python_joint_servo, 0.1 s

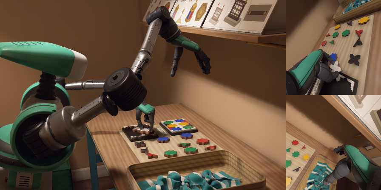R joints 133 24 -75 74 -100 99 -132, 585 -76 388, 0 0 -100, 100 0 0, 96, tips 15 -12 123, 21 106 124, 4 106 125, -13 107 122, -28 104 102. L joints -40 92 54 112 104 -53 -21, 503 325 69, 1 -1 -100, -76 65 -1, 13, tips 15 -27 124, 15 -66 125, 7 -44 65, -10 -42 57, -22 -42 52. Torso joints 153. Base. Camera 148 -1398 636, 19 95 -23, 98 -21 -6
right.servo_j([2.328, 0.420, -1.308, 1.294, -1.748, 1.734, -2.300])
right.gripper.move(0.096)
right.move_thumb(0.015, -0.012, 0.123)
right.move_index(0.021, 0.106, 0.124)
right.move_middle(0.004, 0.106, 0.125)
right.move_ring(-0.013, 0.107, 0.122)
right.move_little(-0.028, 0.104, 0.102)
left.servo_j([-0.702, 1.614, 0.948, 1.954, 1.810, -0.932, -0.360])
left.gripper.move(0.013)
left.move_thumb(0.015, -0.027, 0.124)
left.move_index(0.015, -0.066, 0.125)
left.move_middle(0.007, -0.044, 0.065)
left.move_ring(-0.010, -0.042, 0.057)
left.move_little(-0.022, -0.042, 0.052)
torso.move(0.153)
base.move(0.000, 0.000, 0.000)

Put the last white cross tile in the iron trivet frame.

left.servo_j([-0.678, 1.551, 0.941, 1.874, 1.873, -1.009, -0.522])
left.gripper.move(0.000)
left.move_thumb(0.015, -0.033, 0.123)
left.move_index(0.016, -0.060, 0.124)
left.move_little(-0.021, -0.042, 0.052)
